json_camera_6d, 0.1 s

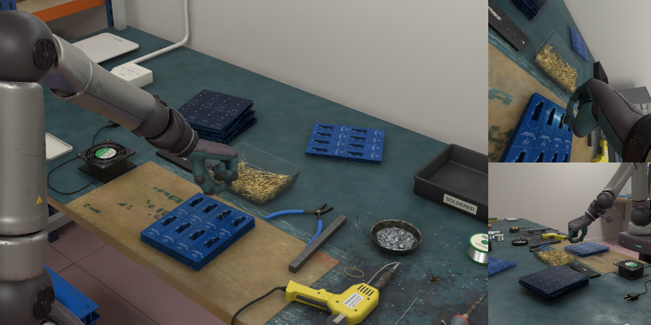R -43 62 1357, 26 92 30, 75 -38 54, 0, tips 17 40 107, 19 51 108, 7 45 63, -10 42 56, -22 41 51. Base. Camera 821, -1 -85 -53
{"arm": {"position": [-0.043, 0.062, 1.357], "rotation": [-0.612, -0.086, 0.786, 0.749, -0.383, 0.541], "gripper": 0.000, "thumb": [0.017, 0.040, 0.107], "index": [0.019, 0.051, 0.108], "middle": [0.007, 0.045, 0.063], "ring": [-0.010, 0.042, 0.056], "little": [-0.022, 0.041, 0.051]}, "base": [0.000, 0.000, 0.000]}

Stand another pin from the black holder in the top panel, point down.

{"arm": {"position": [-0.039, 0.073, 1.356], "rotation": [-0.611, -0.081, 0.788, 0.750, -0.379, 0.542], "gripper": 0.000, "thumb": [0.021, 0.062, 0.090], "index": [0.024, 0.031, 0.092], "middle": [0.007, 0.045, 0.063], "ring": [-0.011, 0.043, 0.055], "little": [-0.021, 0.041, 0.051]}, "base": [0.000, 0.000, 0.000]}
